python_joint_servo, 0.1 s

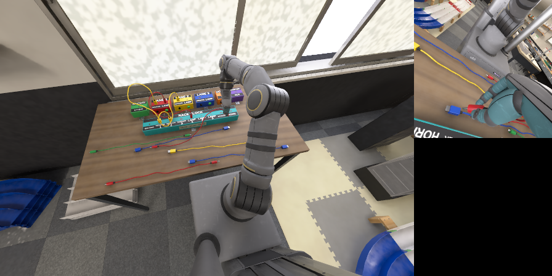R joints 27 45 32 68 -10 108 -155, 450 -53 108, -1 -5 -100, -94 35 0, 1, tips 12 30 105, 14 50 106, 6 38 53. Torso joints 468. Base. Camera 8 144 626, 52 -11 -85, -21 -98 0
arm.servo_j([0.476, 0.778, 0.563, 1.193, -0.178, 1.883, -2.701])
arm.gripper.move(0.001)
arm.move_thumb(0.012, 0.030, 0.105)
arm.move_index(0.014, 0.050, 0.106)
arm.move_middle(0.006, 0.038, 0.053)
torso.move(0.468)
base.move(0.000, 0.000, 0.000)

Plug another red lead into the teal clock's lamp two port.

arm.servo_j([0.614, 0.720, 0.611, 1.305, 0.056, 1.717, -2.650])
arm.gripper.move(0.000)
arm.move_thumb(0.015, 0.046, 0.099)
arm.move_index(0.017, 0.033, 0.099)
